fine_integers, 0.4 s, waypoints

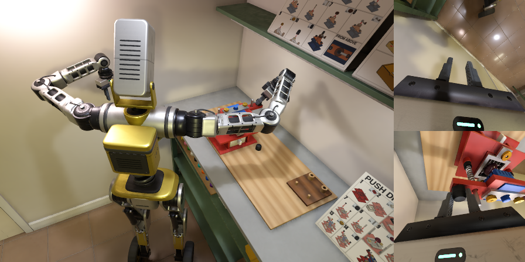R 434 -526 243, 25 44 -86, -86 50 0, 30. L 390 279 243, -1 0 -100, -87 50 1, 32. Base. Camera -680 -305 987, 74 8 -66, 11 -99 0
43381,-52588,24330,-13260,23069,3651,2999,38965,27918,24311,15717,-27160,-118,3183,0,0,0

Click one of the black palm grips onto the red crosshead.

43349,-52590,24423,-13289,23029,3510,4199,38871,28010,24367,15661,-27234,-36,3183,-1,-4,-3
